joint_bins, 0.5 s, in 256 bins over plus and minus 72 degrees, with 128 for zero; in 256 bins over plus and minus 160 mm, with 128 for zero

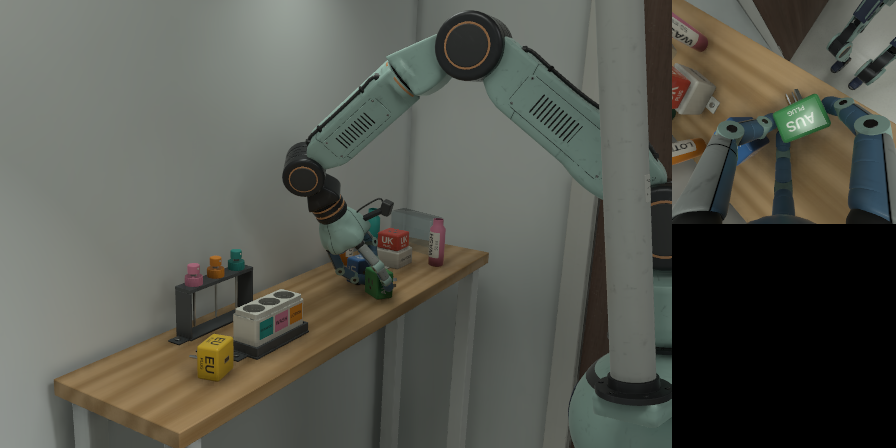R joints -23 37 88 -31 72 -64, 454 87 33, -15 -54 -83, -29 82 -48, 39, tips 0 -14 147, 47 27 148, -13 6 147. Torso joints 229. Camera -473 1055 480, 70 -66 -25, -68 -73 3

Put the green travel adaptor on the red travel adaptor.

128 124 127 129 132 129 44 128 130 129 127 127 129 131 131 128 128
